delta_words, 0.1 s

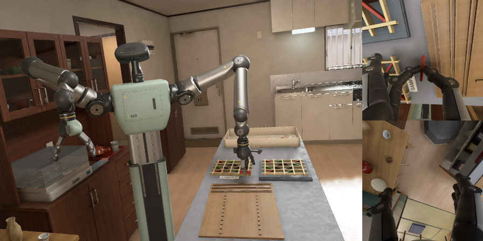R -473 330 1136, 0 100 0, 97 0 23, 126, tips 0 -75 145, 23 74 147, 0 74 147, -23 74 147. L 281 612 1466, 4 99 10, -47 11 -88, 0, tips 0 9 144, 23 -87 141, 0 -9 146, -23 -82 143. Base. Camera 687, -2 20 98, 99 11 0

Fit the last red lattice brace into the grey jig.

R right 0 tipaway 0 L right 65 away 4 cw 7t500481489i500505503m500528483r500504501 B500500500
